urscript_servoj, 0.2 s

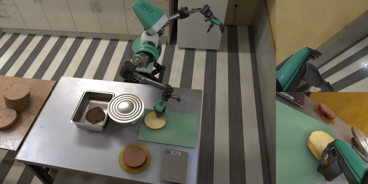R joints 47 121 -64 125 -113 89 -44, 225 -589 12, -5 -8 -100, -49 -87 9, 0, tips 18 39 105, 18 59 107, 6 44 65, -10 41 58, -22 40 53. L joints 100 42 -60 96 65 -97 46, 572 167 248, 0 0 -100, -100 0 0, 96, tips 15 12 123, 21 -106 124, 4 -106 125, -13 -107 122, -28 -104 102. Torso joints 222. Base. Camera 437 -1683 1566, -21 63 -75, 97 21 -9
servoj([0.8200, 2.1118, -1.1116, 2.1847, -1.9697, 1.5524, -0.7658]) # right
rq_move(255) # right
set_thumb([0.018, 0.039, 0.105]) # right
set_index([0.018, 0.059, 0.107]) # right
set_middle([0.006, 0.044, 0.065]) # right
set_ring([-0.010, 0.041, 0.058]) # right
set_little([-0.022, 0.040, 0.053]) # right
servoj([1.7532, 0.7324, -1.0428, 1.6760, 1.1361, -1.6956, 0.7965]) # left
rq_move(0) # left
set_thumb([0.015, 0.012, 0.123]) # left
set_index([0.021, -0.106, 0.124]) # left
set_middle([0.004, -0.106, 0.125]) # left
set_ring([-0.013, -0.107, 0.122]) # left
set_little([-0.028, -0.104, 0.102]) # left
set_torso([0.222])
set_base([0.000, 0.000, 0.0000])

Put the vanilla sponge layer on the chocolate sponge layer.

servoj([0.8201, 2.1204, -1.0936, 2.1945, -1.9696, 1.5727, -0.7643]) # right
set_thumb([0.018, 0.042, 0.103]) # right
set_index([0.019, 0.055, 0.104]) # right
set_middle([0.006, 0.044, 0.063]) # right
set_ring([-0.010, 0.042, 0.057]) # right
set_little([-0.021, 0.041, 0.052]) # right
set_base([0.000, 0.000, 0.0001])
